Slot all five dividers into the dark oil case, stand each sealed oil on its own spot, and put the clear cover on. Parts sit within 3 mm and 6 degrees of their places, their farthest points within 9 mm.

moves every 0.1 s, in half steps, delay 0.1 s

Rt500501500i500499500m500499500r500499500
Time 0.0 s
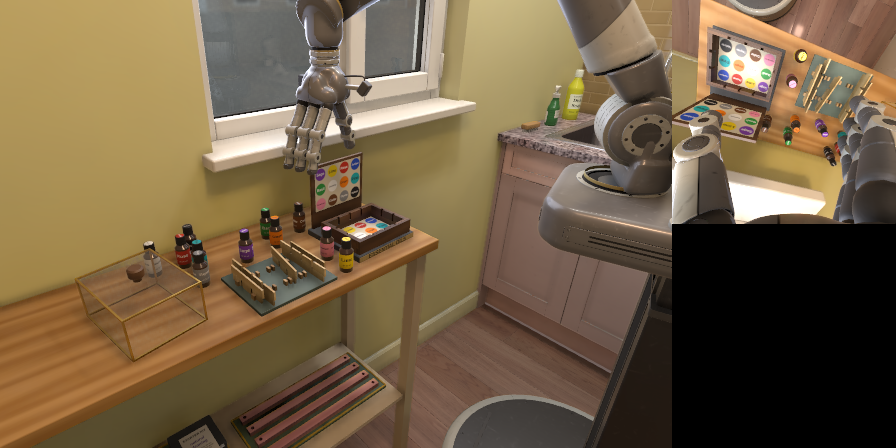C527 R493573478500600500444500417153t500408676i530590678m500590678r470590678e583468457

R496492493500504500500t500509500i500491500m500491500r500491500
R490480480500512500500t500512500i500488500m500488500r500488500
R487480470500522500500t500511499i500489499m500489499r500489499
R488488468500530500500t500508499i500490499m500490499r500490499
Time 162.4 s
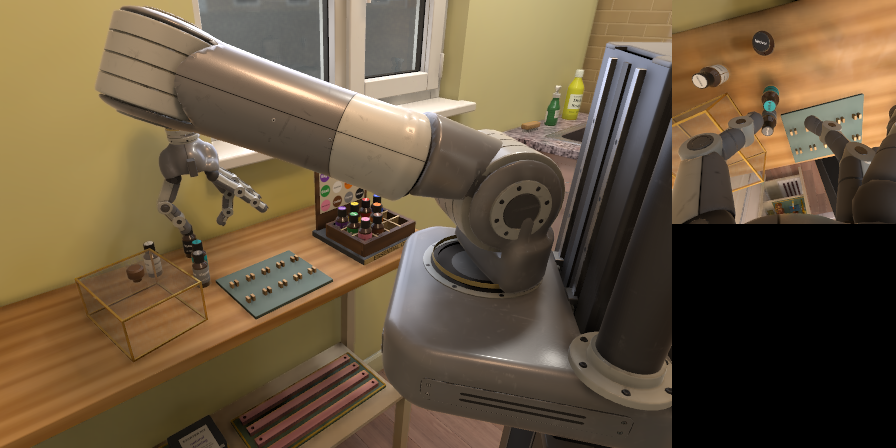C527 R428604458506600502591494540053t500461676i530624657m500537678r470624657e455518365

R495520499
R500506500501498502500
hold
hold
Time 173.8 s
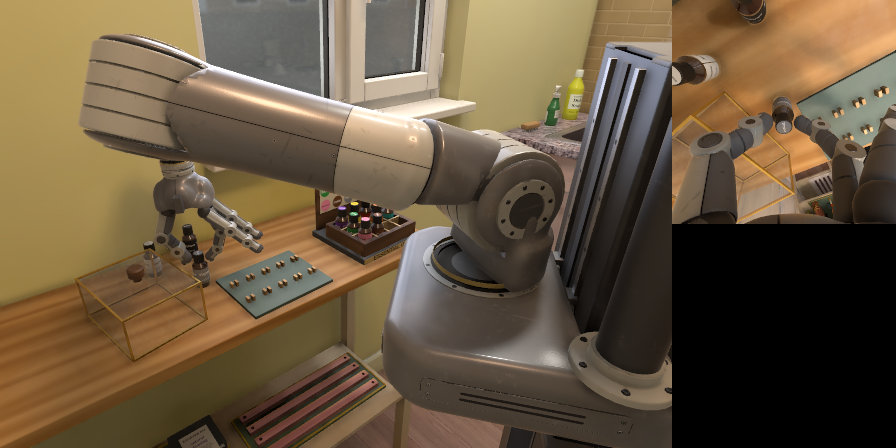C527 R427617445505600500599495515023t500475676i530623658m500521678r470625657e455522355

Rt500510496i500497503m500484493r500495504
Rt500517493i500494505m500474488r500493506
Rt500517493i500492506m500475489r500492506
R500496500t500517493i500492506m500475489r500492506
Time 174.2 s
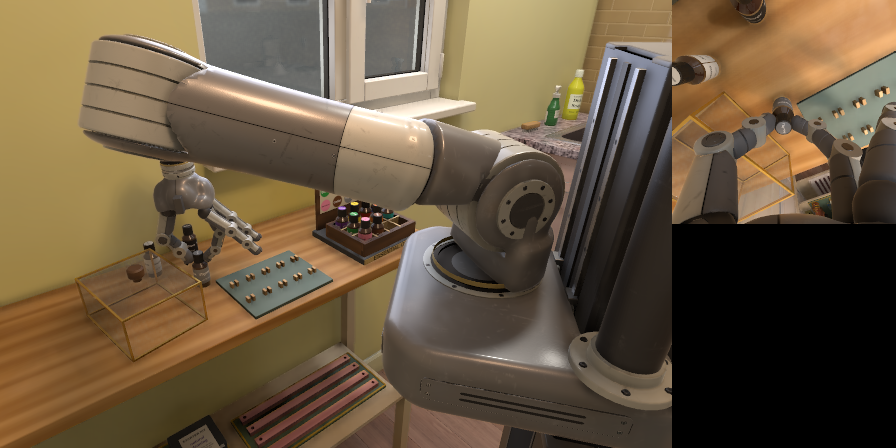C527 R427617445505600500599495515016t500479675i530619662m500517677r470620660e455522355

R500478500i500492506r500492506
R503456501i500492505r500492505
R515430505500502500500i500494504r500492505
R530414512500504500500r500492505
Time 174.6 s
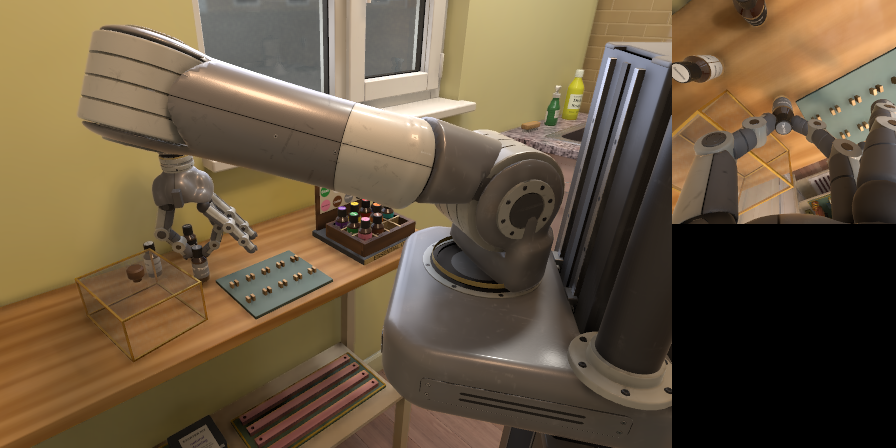C527 R427613445505600501599495515015t500479675i530609669m500517677r470611668e456519355

R552416525500504500500i500495503r500492505e521450508
R570430533499506498500i500496502r500492505
R585450538499506498500
R592464541498506501500i500498501
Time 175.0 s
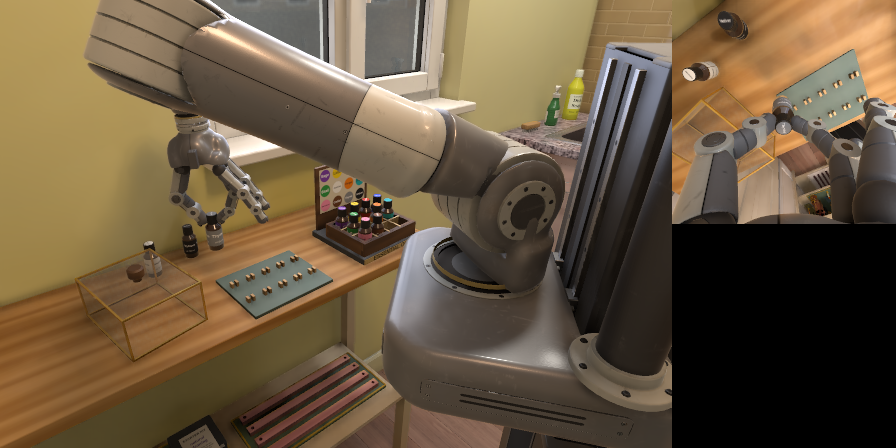C527 R438595450505600501599495512015t500479675i530603673m500517677r470601674e461508356

R597476542500506500500i500497501r500499500
R598486544499506498500
R598494544499506498500t500517493i500497501r500499500
R598496544500506500500i500496502r500498501
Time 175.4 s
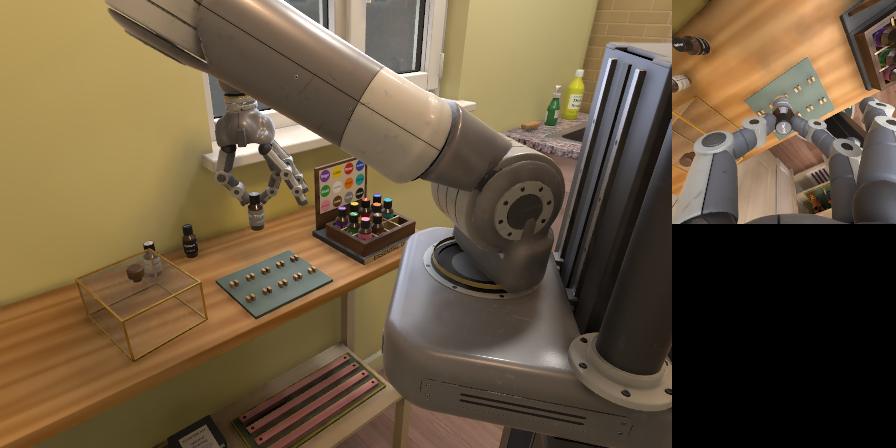C527 R456590458504600500600496508015t500479675i530600674m500517677r470598675e465499363

R600498543500506500500
R600498543500506500500e508488553
R598500544500506500500
R596500545501506497500
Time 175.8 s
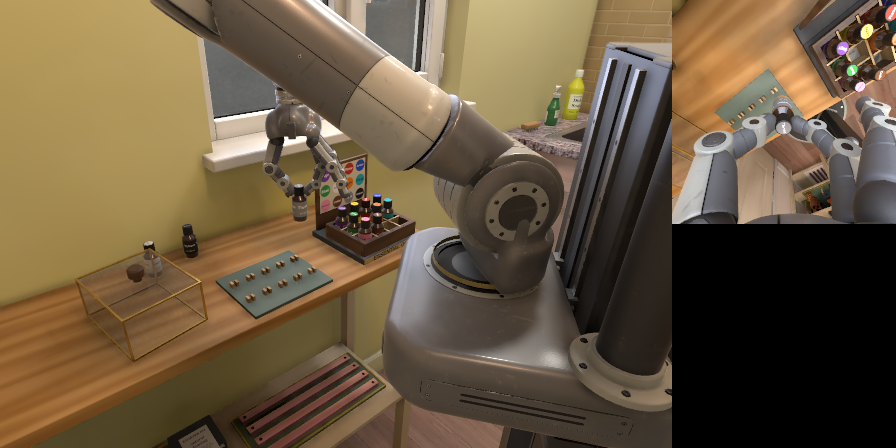C527 R482589469504600499600496503015t500479675i530596676m500517677r470596676e467495374

R598500544501506497500
R600498543500506500500
R600498543500506500500
R601498545500506500500
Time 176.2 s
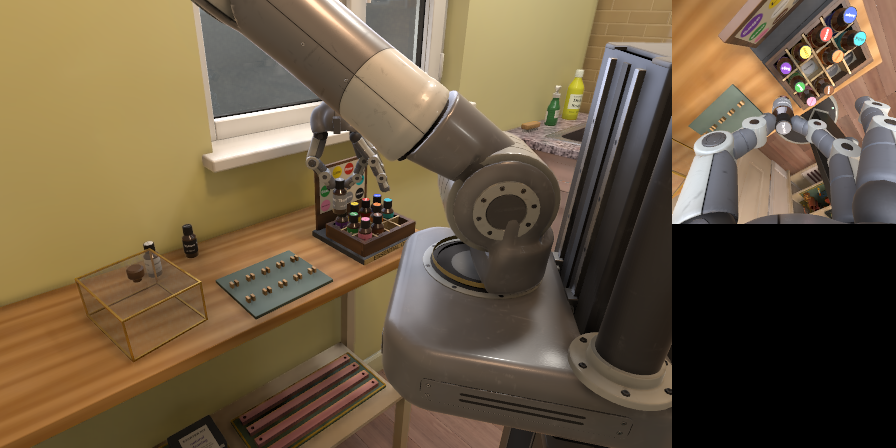C527 R503589478504600499600496498015t500479675i530596676m500517677r470596676e472492389

R598500544502506499500
R592506541502504499500
R566530528
R534554515
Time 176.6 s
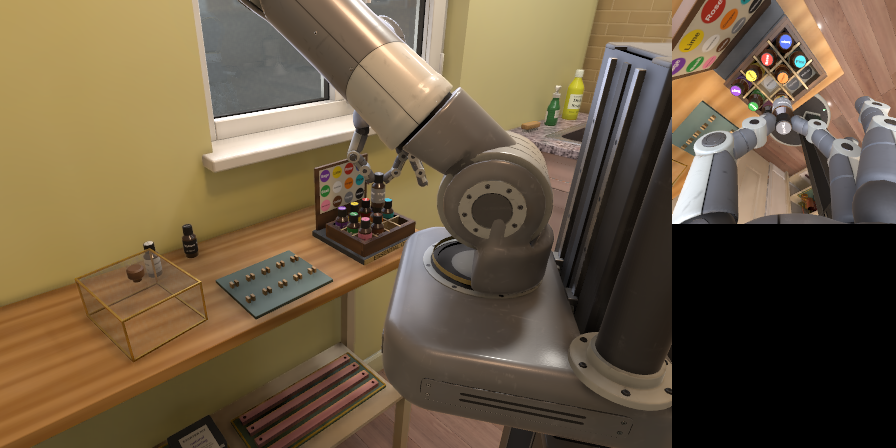C527 R525590488504600498600496494015t500479675i530596676m500517677r470596676e479491406

R512554505e488532526
R502540499
R499520498
hold
